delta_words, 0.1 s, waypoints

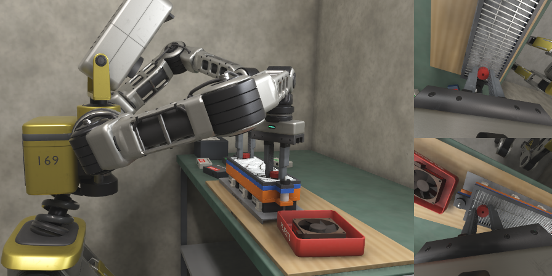R 160 219 892, 0 100 0, -75 0 66, 25. L 110 220 1104, 0 100 0, -94 0 -34, 23. Base. Camera 1195, 0 16 99, 100 -1 0

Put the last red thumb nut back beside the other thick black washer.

R up 20 cw 1 close 24 L up 15 cw 1 close 23 B501500500
